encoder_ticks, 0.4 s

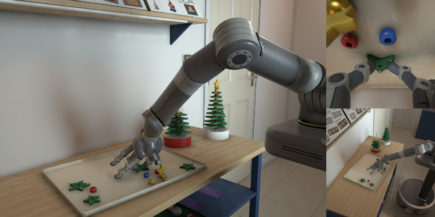R joints -84 64 -52 104 47 19 -73, 592 347 33, 55 -11 -83, 18 98 0, 24, tips 0 -22 176, 30 111 168, 0 25 178, -30 112 168. Torso joints 731. Base. Camera -318 916 482, 78 -59 -20, -60 -80 -1
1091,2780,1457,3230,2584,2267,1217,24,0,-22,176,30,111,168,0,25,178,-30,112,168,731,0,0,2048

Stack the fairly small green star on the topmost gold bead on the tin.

1082,2762,1440,3237,2564,2286,1216,9,0,-1,167,30,100,175,0,-7,164,-30,100,174,731,0,0,2048
